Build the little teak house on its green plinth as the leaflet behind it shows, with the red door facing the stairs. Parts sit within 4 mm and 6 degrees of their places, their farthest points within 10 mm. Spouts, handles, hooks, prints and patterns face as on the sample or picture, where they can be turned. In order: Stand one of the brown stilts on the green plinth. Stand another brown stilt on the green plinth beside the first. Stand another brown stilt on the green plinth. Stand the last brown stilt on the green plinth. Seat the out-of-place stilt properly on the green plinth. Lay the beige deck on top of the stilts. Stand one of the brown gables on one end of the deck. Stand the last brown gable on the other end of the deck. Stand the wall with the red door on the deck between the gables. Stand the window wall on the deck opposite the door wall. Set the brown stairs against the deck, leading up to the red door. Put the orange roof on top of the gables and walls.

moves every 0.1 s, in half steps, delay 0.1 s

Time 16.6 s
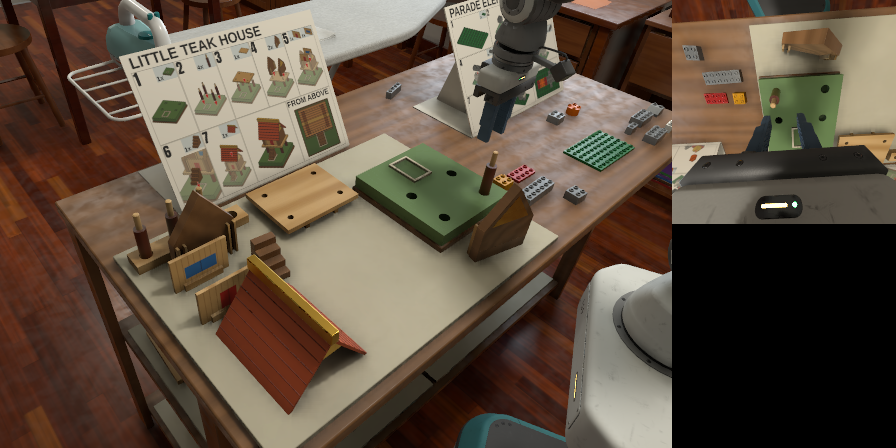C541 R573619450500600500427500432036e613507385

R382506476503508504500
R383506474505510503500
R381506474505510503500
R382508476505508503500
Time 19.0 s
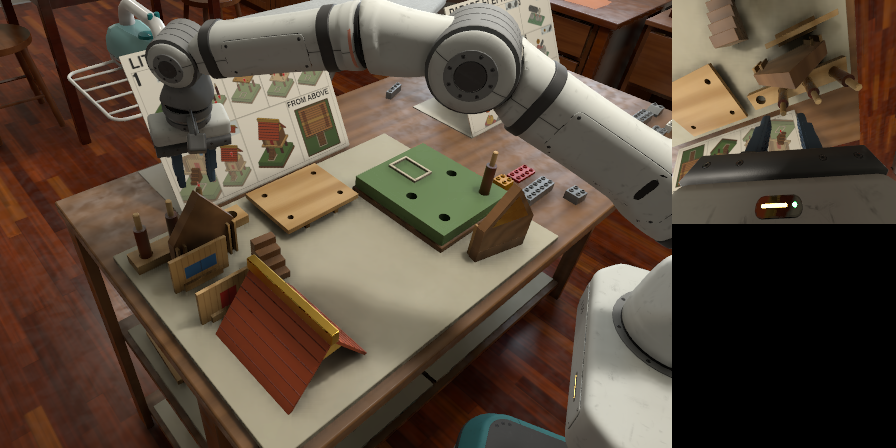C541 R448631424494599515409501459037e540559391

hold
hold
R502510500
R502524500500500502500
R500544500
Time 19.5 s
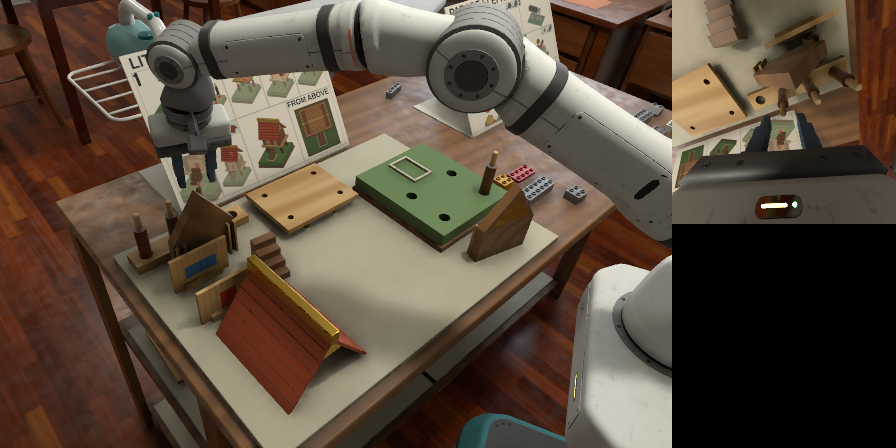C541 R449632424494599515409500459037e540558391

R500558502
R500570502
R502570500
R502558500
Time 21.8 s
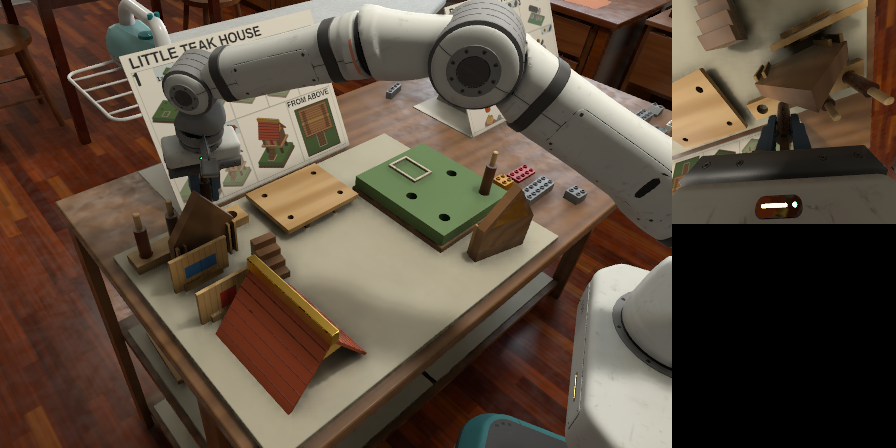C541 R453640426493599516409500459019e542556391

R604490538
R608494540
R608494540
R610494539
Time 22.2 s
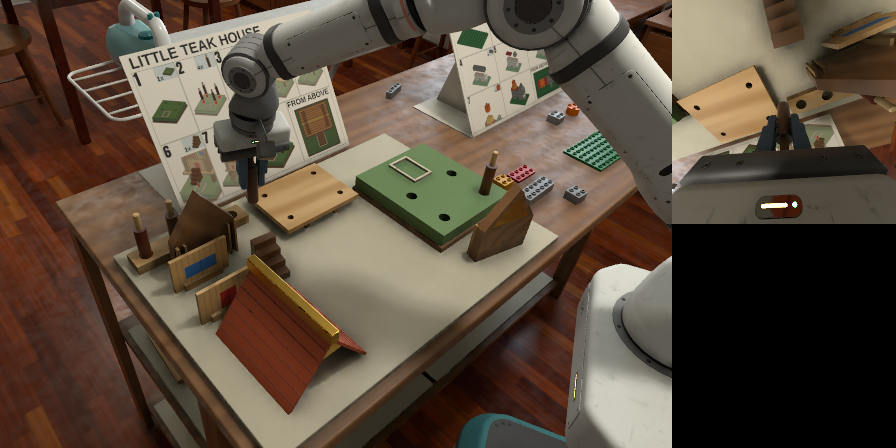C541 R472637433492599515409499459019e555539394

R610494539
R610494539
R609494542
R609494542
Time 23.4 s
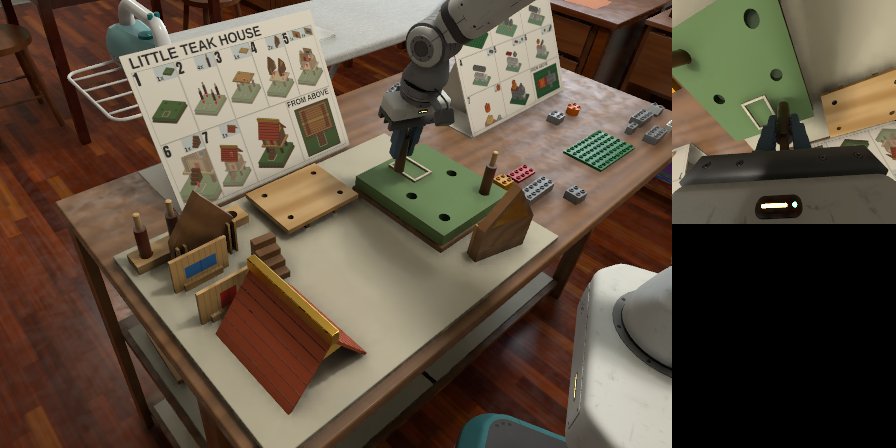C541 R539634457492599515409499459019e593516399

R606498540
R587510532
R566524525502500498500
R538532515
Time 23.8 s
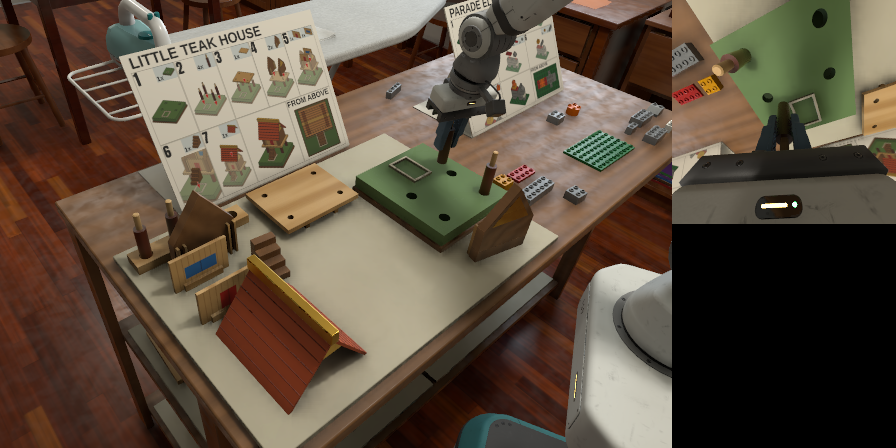C541 R559634464492599515409499459019e603513400

R517532506
R504520499
hold
hold
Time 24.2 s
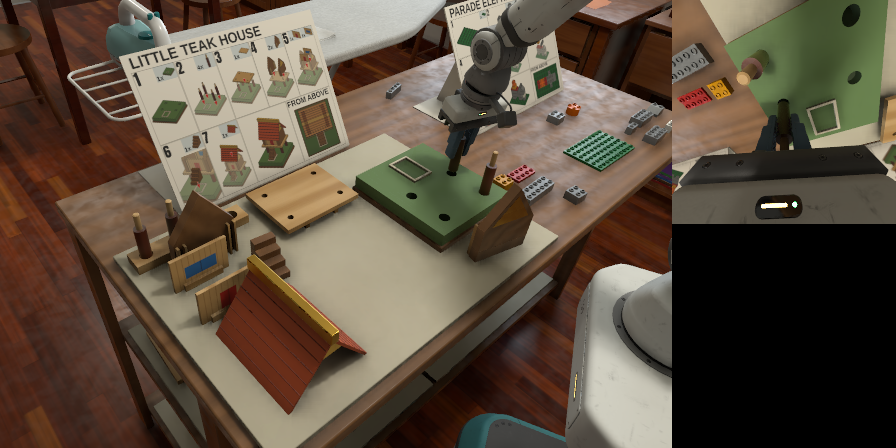C541 R565640466493599515409500459019e603515403

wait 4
R500502500
R500504500
R500506500
R500508500
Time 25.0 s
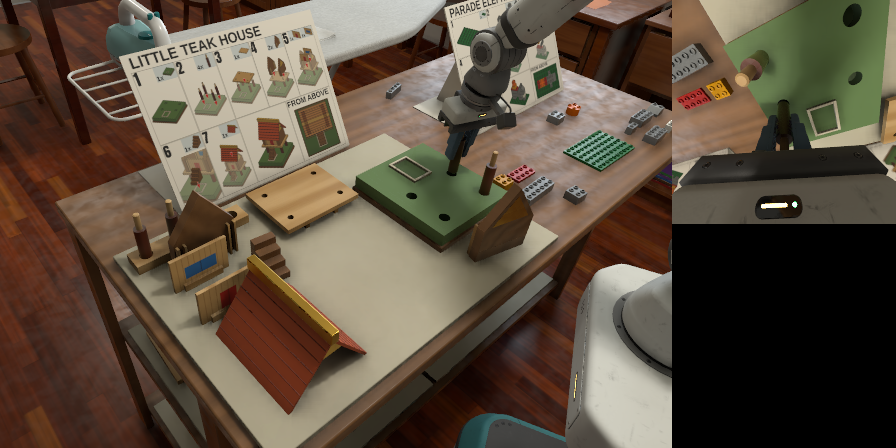C541 R565641466493599515409500459019e602515404

R500510500
R500512500
R500512500
R500516500
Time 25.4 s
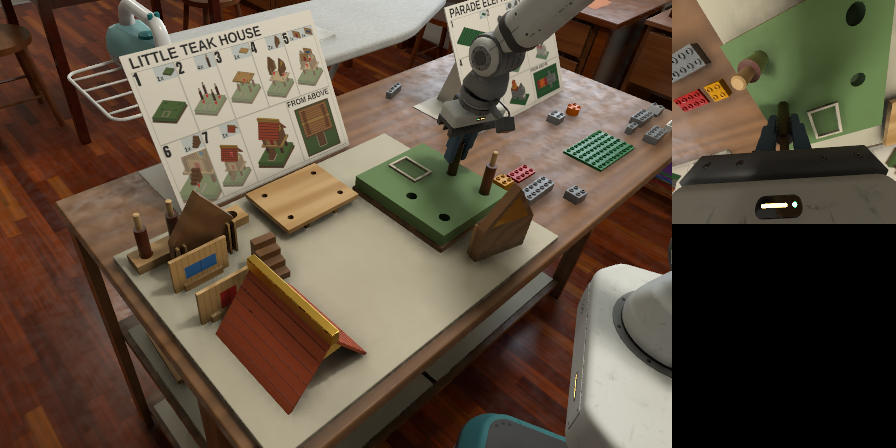C541 R564643466493599515409500459019e602515405

R500520500
R500522500
R500522500
R500522498
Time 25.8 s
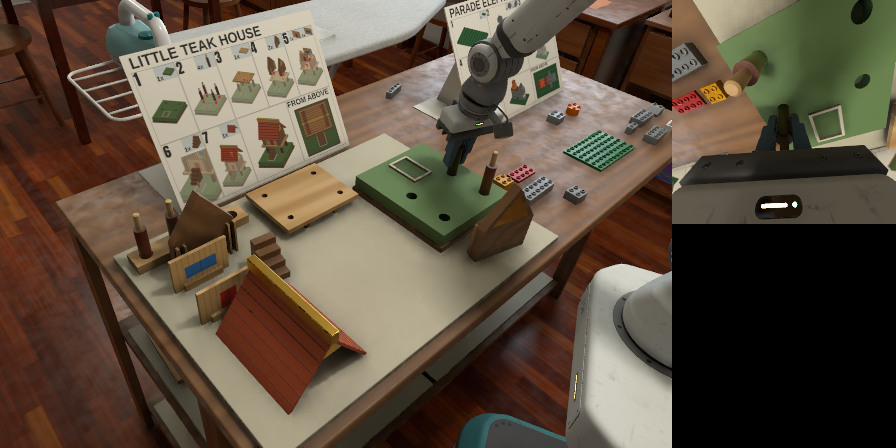C541 R564645466493599516409500459019e601517407

hold
hold
R500504498
R500500498498500500515
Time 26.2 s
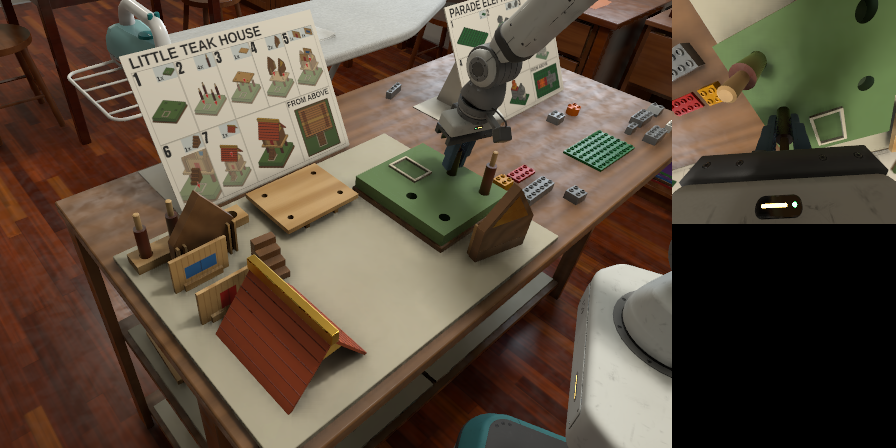C541 R564647466493598516409500459019e600517408

R500498498
hold
R500498500
hold
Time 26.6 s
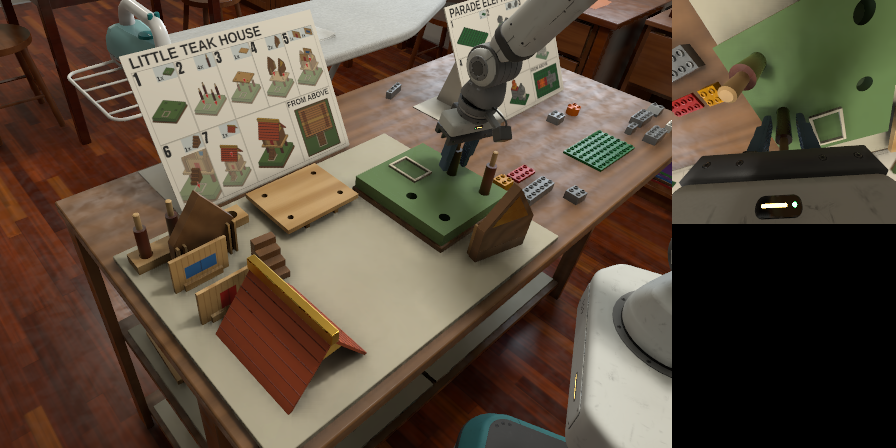C541 R564647466493599515409500459034e600517407

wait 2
R500486500
R500466500
R500438500
R500418500
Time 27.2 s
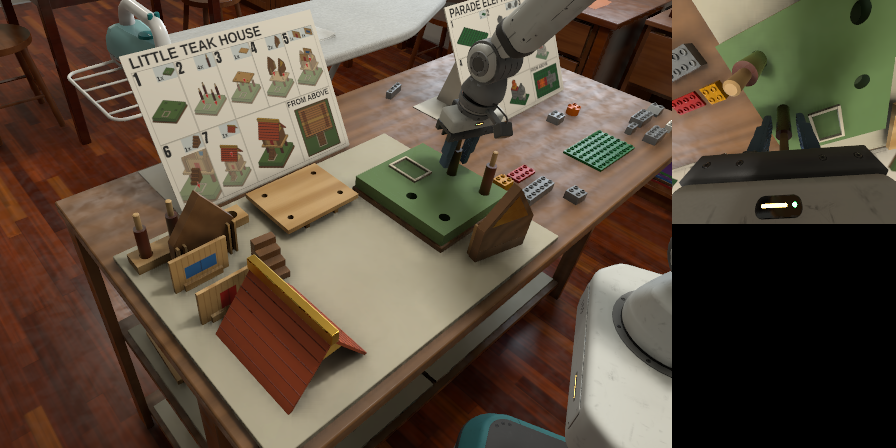C541 R564645466493599515409500459034e601516406

R498408498
R491410495
R468426486500496500500
R442446476500490500503
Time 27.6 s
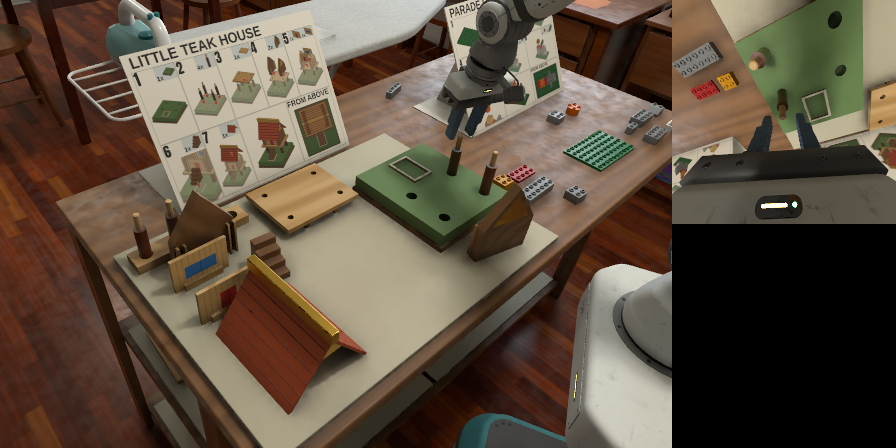C541 R564627466493599515409500459034e607511396

R414468465500486500500
R397482458500484500500
R389490455498482500500
R389490455498482500500
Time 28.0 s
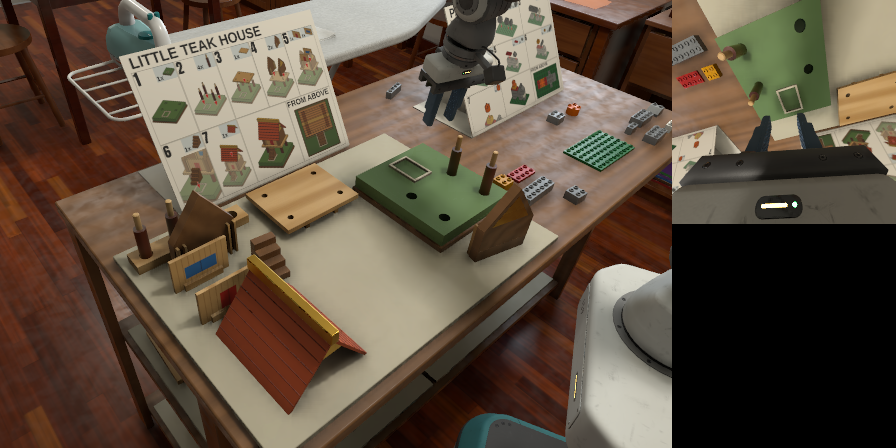C541 R549619460492599515412500452037e604510392

R389492455500482500500
R389494455500482502500
R389498455500482502500
R389498455500482502500
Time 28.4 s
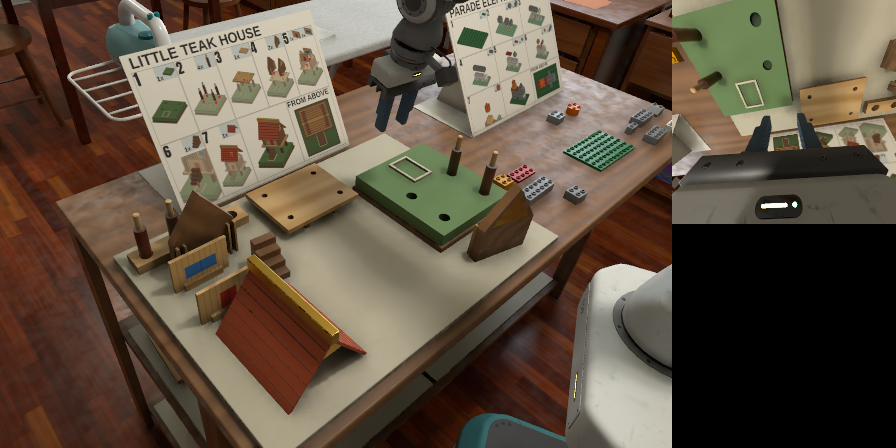C541 R526617451490599514419500441037e594513392

R389500455500482500500
R388502453498482500500
R389504455498484500500
R391504455500484502500
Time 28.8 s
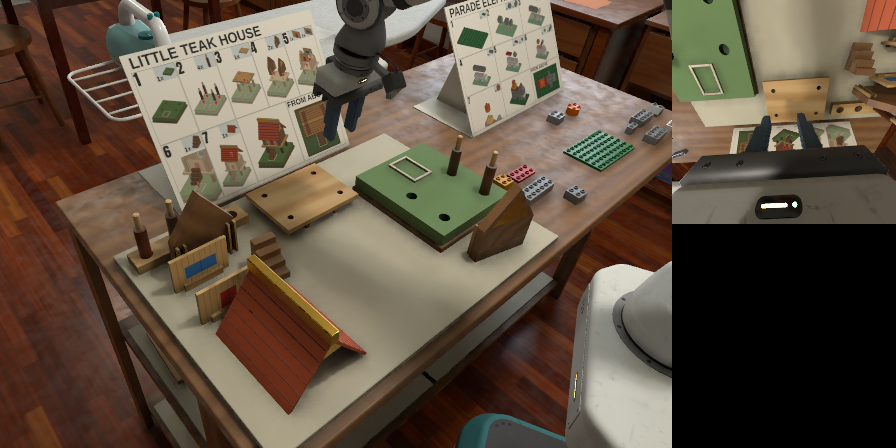C541 R504617442489599512427500431037e582518392

R391506455500482502500
R391508455500482502500
R389510457500482500500
R391512455500482500500
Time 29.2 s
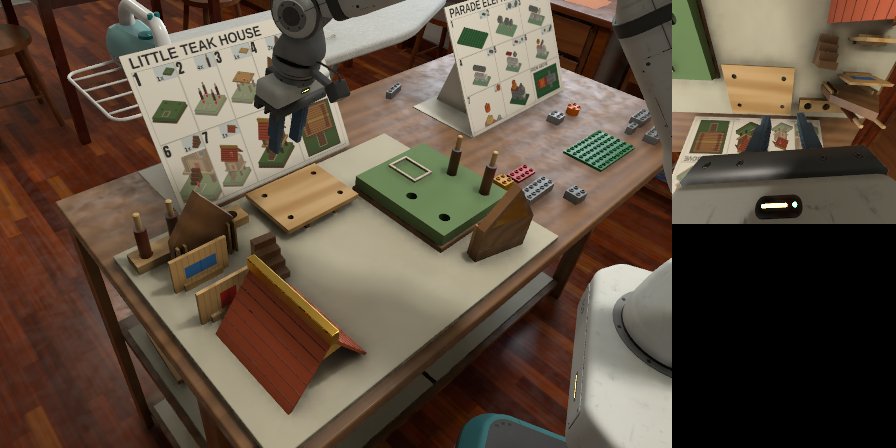C541 R484618434488599511435500424037e568527392

R391514455500482502500
R391516455500482502500
R391518457500482500500
R395520458500484500500
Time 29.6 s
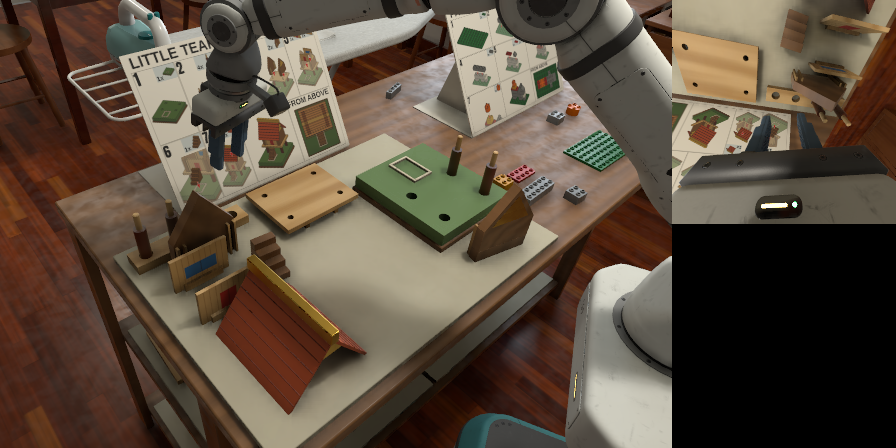C541 R459621423486599509446500416037e553541390

R410528464500486502500
R429536471500488502500
R457538484
R481534493
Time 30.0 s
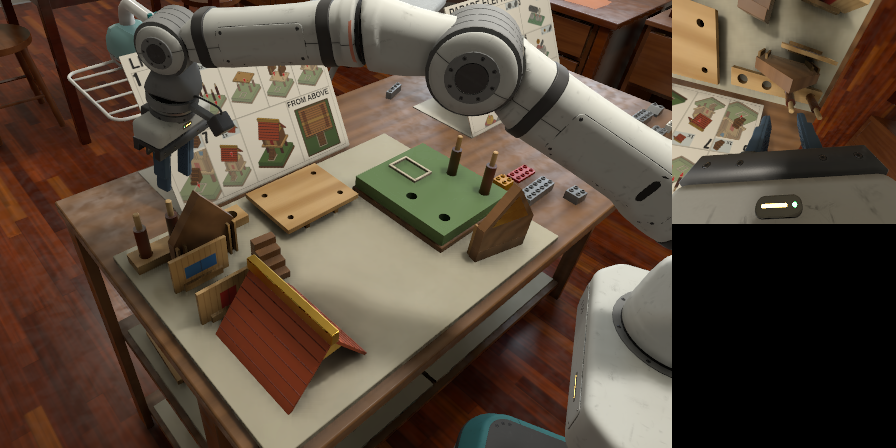C541 R442626417486599508454501411037e539561389

R495518497
R500506498
hold
hold
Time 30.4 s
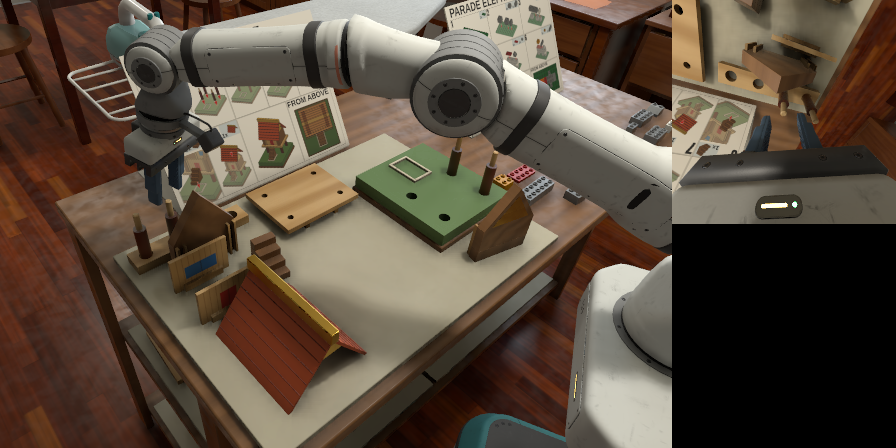C541 R438631415485599508456500410037e537565388

hold
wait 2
R500510502
R502524500498498500500
R502544500
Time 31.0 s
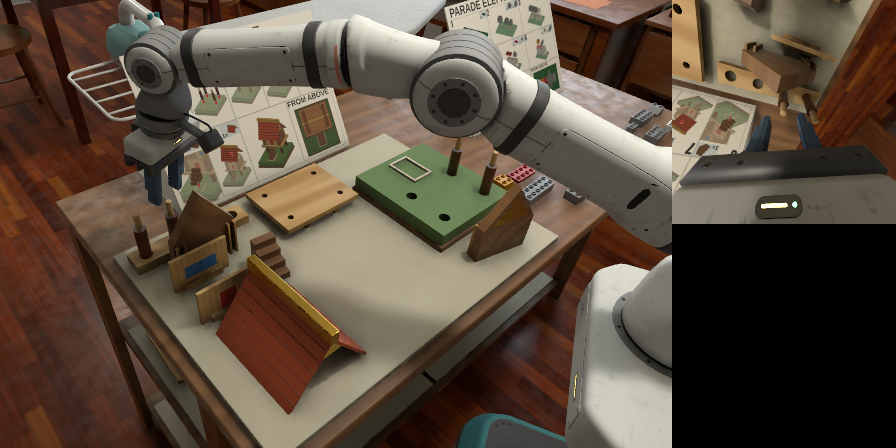C541 R438631415485599508456500410037e537565389

R500560500
R500570500
R500570500
R500554500
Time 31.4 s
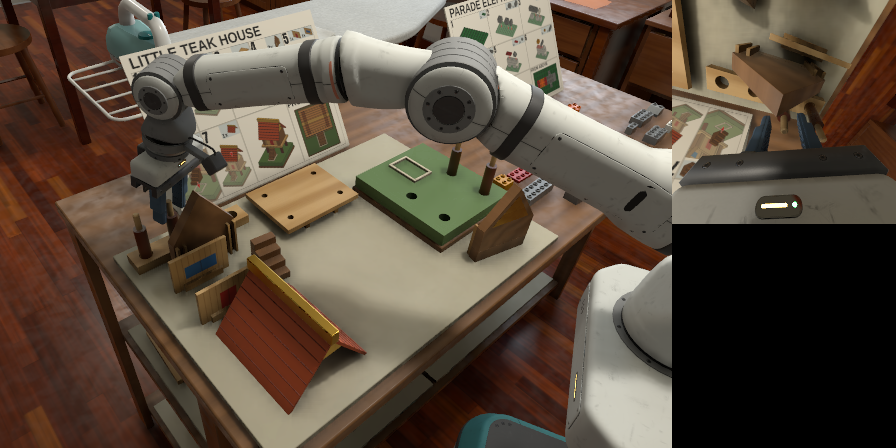C541 R438643415485599507456500410037e535568389

R500538500
R500520500
hold
hold
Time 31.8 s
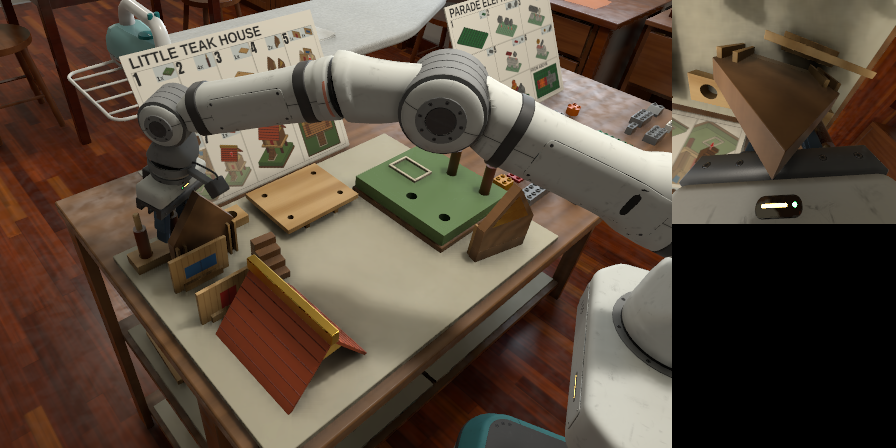C541 R438652415485599507456500410037e534571389

R500498500500500500463
hold
hold
hold
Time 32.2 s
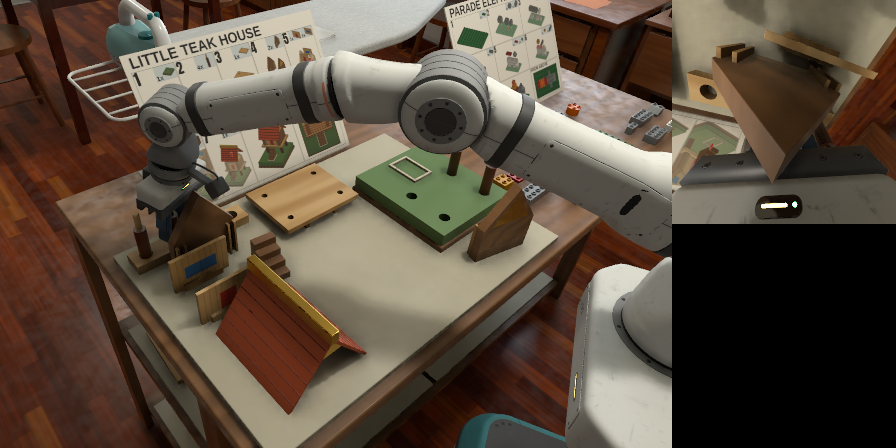C541 R438652415485599507456500410030e534572389

hold
hold
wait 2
R502486500
R502468500
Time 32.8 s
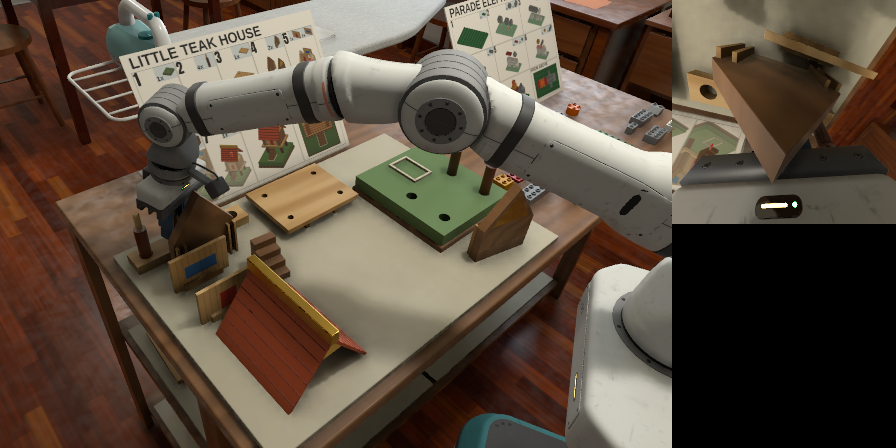C541 R438652415485599507456500410019e534572389

R507444505
R514434512
R537444531
R557462549
